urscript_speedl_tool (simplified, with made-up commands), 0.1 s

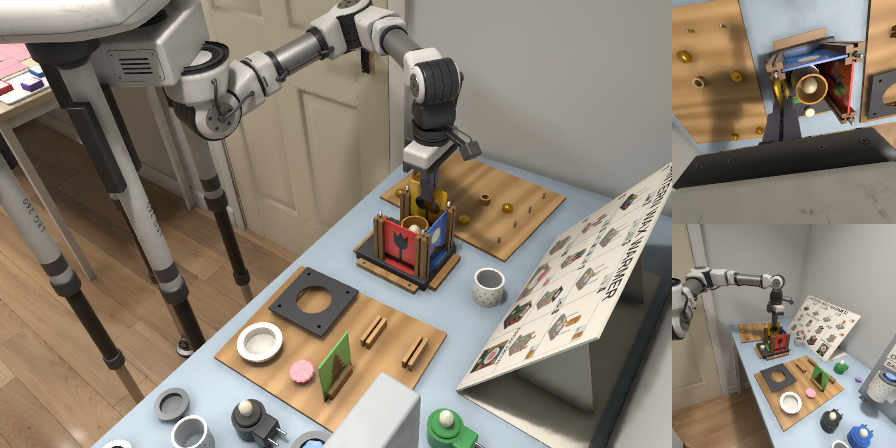R 123 611 757, -1 100 0, -62 0 -79, 2. Base. Camera 754, -6 66 75, 100 8 0

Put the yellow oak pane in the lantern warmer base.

speedl(in_tool([0.006, -0.001, 0.093, 0.00, 0.00, 0.00]), a=5)
rq_move(255)
set_base([0.000, 0.000, 0.00])
